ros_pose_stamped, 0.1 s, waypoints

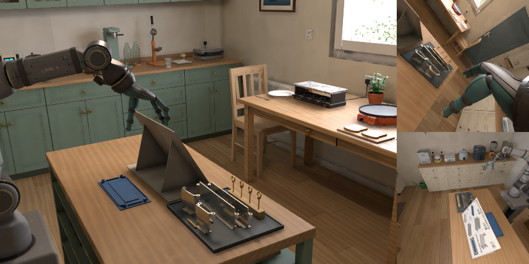R 441 -141 399, -1 -13 -99, 100 -4 -1, 81, tips 13 -10 103, 18 89 104, 3 90 105. Base. Camera 66 -1125 716, 45 84 -31, 87 -48 -4
pose: {position: {x: 0.4412, y: -0.1410, z: 0.3989}, orientation: {x: 0.719, y: 0.692, z: -0.048, w: 0.041}}
gripper: {position: 0.0806}
thumb: {thumb_x: 0.0126, thumb_y: -0.0103, thumb_z: 0.1033}
index: {index_x: 0.0178, index_y: 0.0890, index_z: 0.1043}
middle: {middle_x: 0.0034, middle_y: 0.0896, middle_z: 0.1053}
base: {forward: 0.0000, left: 0.0000, turn_left: 0.000}

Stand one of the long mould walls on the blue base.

pose: {position: {x: 0.5397, y: -0.1167, z: 0.3582}, orientation: {x: 0.719, y: 0.692, z: -0.049, w: 0.048}}
base: {forward: 0.0004, left: 0.0005, turn_left: -0.001}
